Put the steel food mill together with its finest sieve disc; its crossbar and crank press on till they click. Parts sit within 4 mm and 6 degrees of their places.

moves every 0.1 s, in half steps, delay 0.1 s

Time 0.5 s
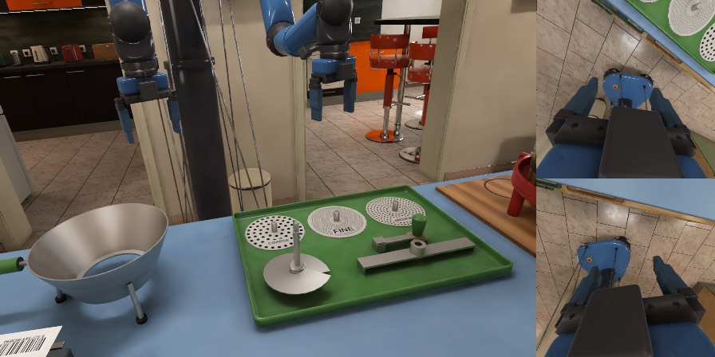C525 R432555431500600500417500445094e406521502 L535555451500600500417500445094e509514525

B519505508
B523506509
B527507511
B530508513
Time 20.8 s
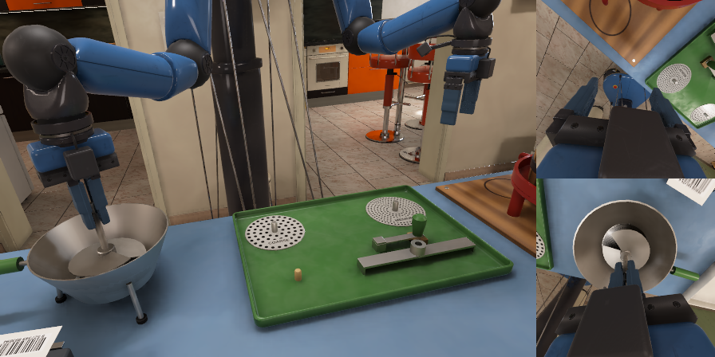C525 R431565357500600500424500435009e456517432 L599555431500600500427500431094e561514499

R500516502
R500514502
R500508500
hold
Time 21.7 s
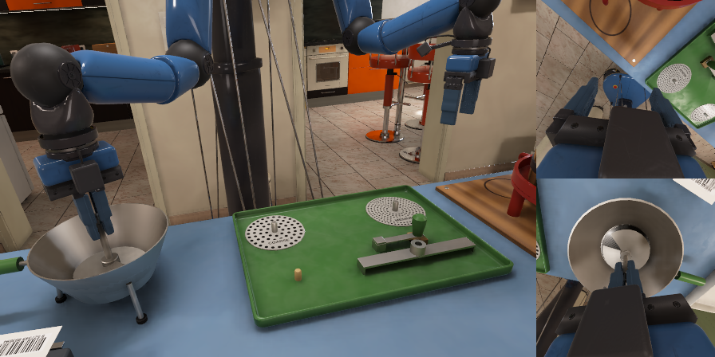C525 R431569357500600500424500435009e457517432 L600555431500600500427500431094e561514499

hold
hold
hold
hold
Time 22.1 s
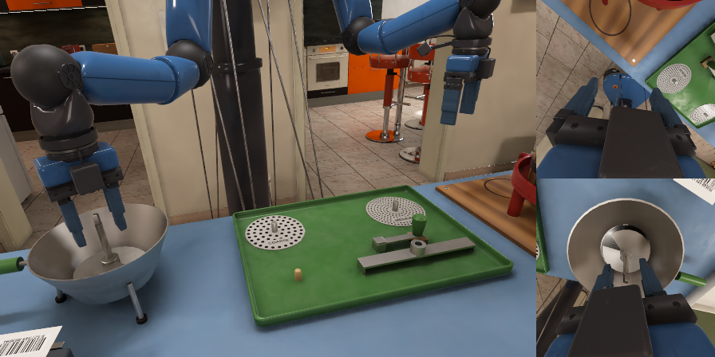C525 R431569357500600500424500435048e457518432 L599555431500600500427500431094e561514499

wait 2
R500476500
R502450500
R508430500
R522422501500502500500
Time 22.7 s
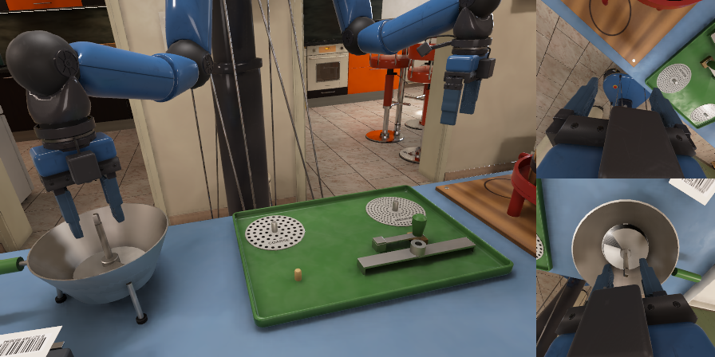C525 R431564357500600500424500435048e457517432 L599555431500600500427500431094e561514499

R554432498496506501500
R585450497491510502500
R603474499494512501500
R609494501497512497500
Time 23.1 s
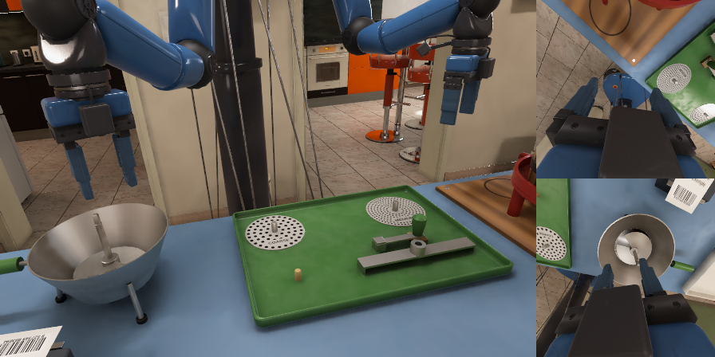C525 R442549357499600496422497438048e460518433 L599555431500600500427500431094e561514499

R610510505503512497500
R609520507507512497500
R607524507507512497500
R607526507507512497500
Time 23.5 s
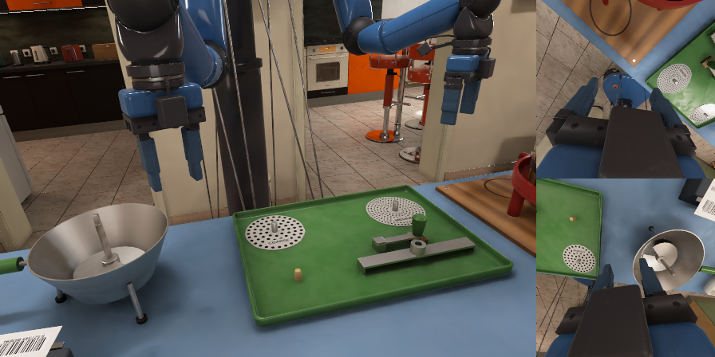C525 R463550358499600496417497445048e465519435 L600555431500600500427500431094e561514499

R607526507504512499500
R607524507500512498500
R607524507499512498500
R609526507500512498500
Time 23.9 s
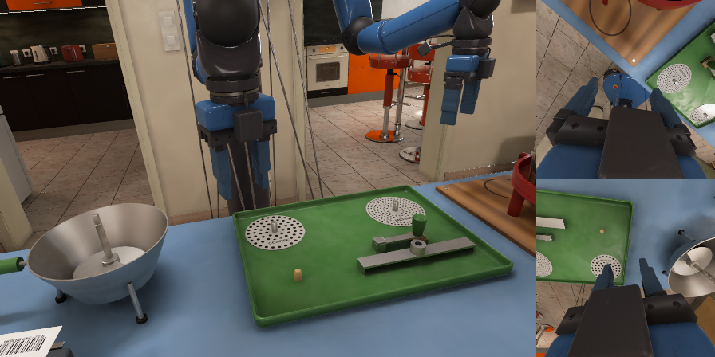C525 R490556360499600500411499454048e471518434 L599555431500600500427500431094e561514499

R609526507500512498500
R607526507500512498500
R607526509500512498500
R607528507499512498500
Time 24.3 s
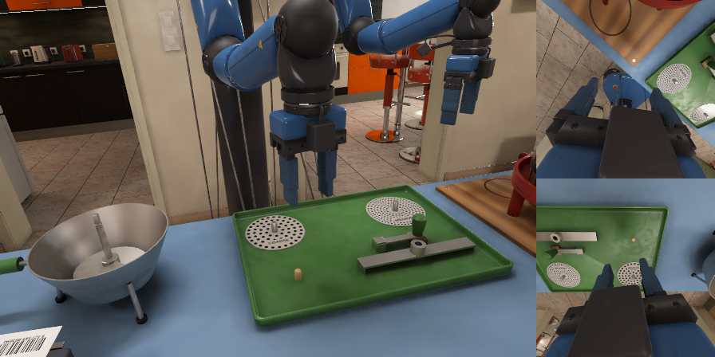C525 R513562362499600500407500462048e478517432 L599555431500600500427500431094e561514499

R607530507498512500500
R605532508500512500500
R601538507500512498500
R595544508500512498500
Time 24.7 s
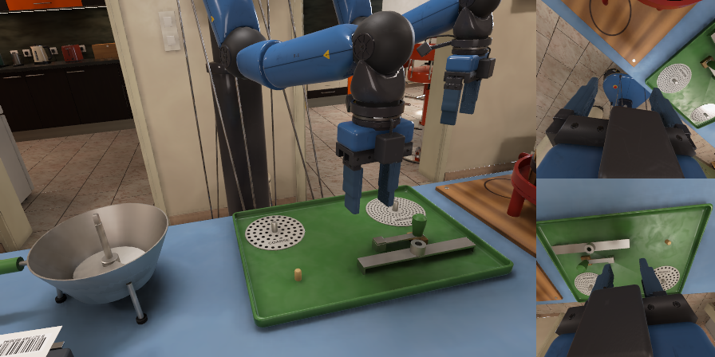C525 R534567364499600500405499470048e488513427 L599555431500600500427500431094e561514499

R579544506499510498500
R559540504499508498500
R538532503
R522522503
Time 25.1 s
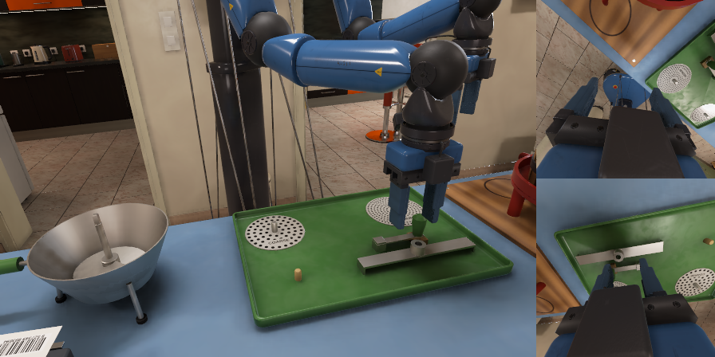C525 R554578365499600500402499478048e499507422 L600555431500600500427500431094e561514499

R510512502
hold
hold
R500514500
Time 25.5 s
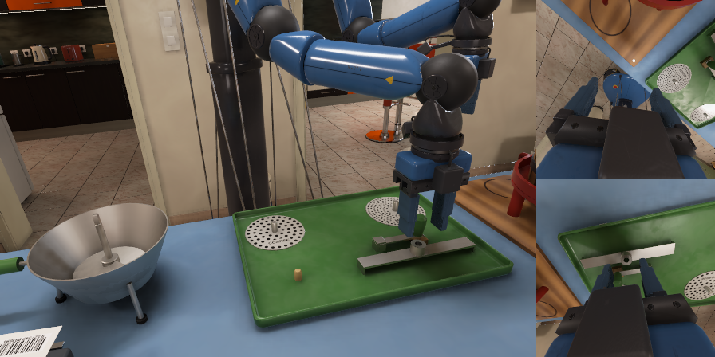C525 R557581366500600500402500479048e501505421 L599555431500600500427500431094e561514499

R500532502
R498540501
R498540500500502500500
R500532500
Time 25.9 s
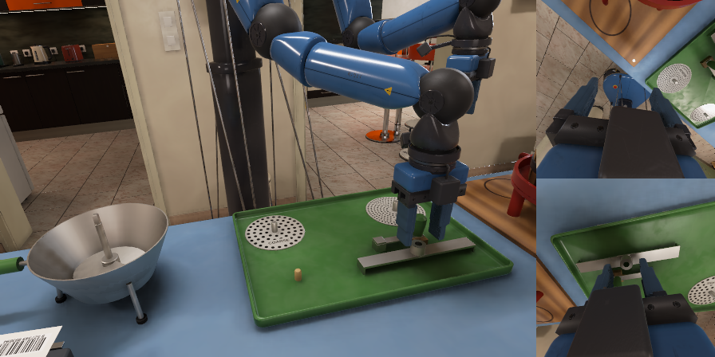C525 R557587366500600500402500479048e502504420 L600555431500600500427500431094e561514499

R500522500
hold
R500500500
R500500502500500500460
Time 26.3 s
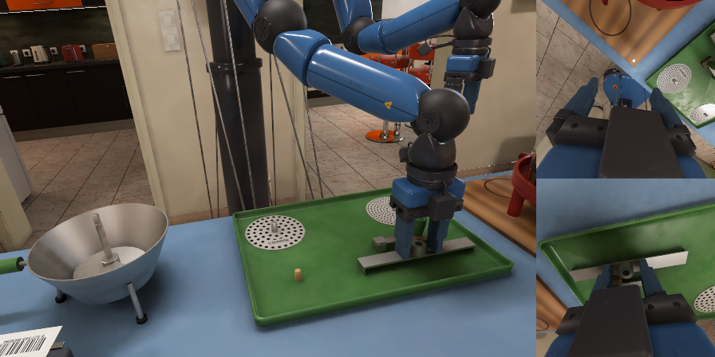C525 R557592366500600500402500480048e504502418 L600555431500600500427500431094e561514499

R500500502500500500460
R500498500500500500460
R500498500500500500460
R500500500500500500470
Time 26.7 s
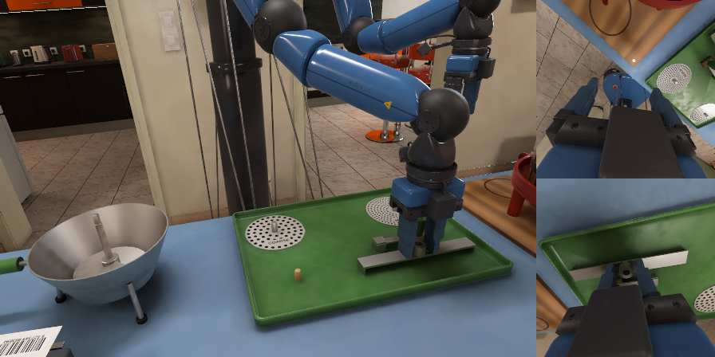C525 R557592366500600500402500480030e504503418 L599555431500600500427500431094e561514499

R500500500
hold
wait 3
R500482500
R498460500
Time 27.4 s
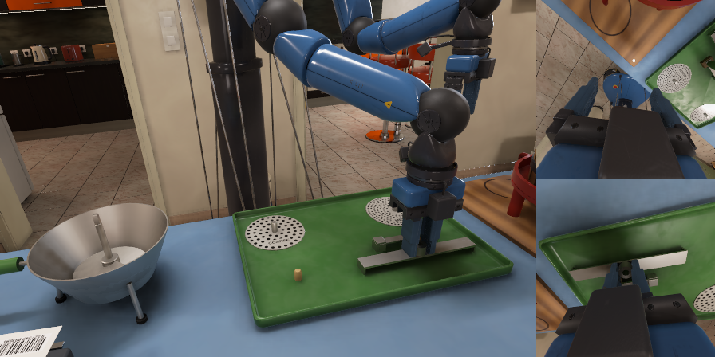C525 R557592366500600500402500480023e504502418 L599555431500600500427500431094e561514499

R488442499
R471430499
R445428497
R423434494
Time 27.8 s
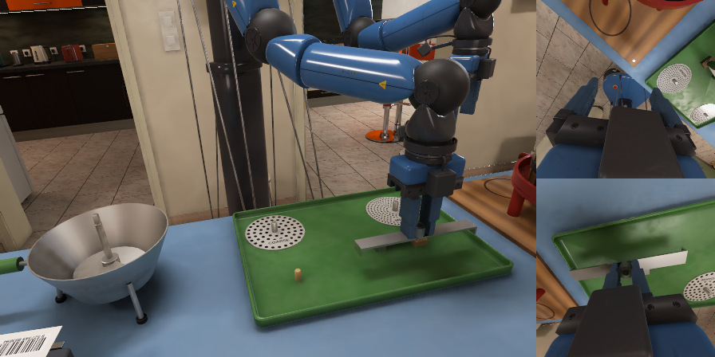C525 R554580365500600500402500480023e499507422 L600555431500600500427500431094e561514499

R409446493
R401456491
R399466491
R397470492
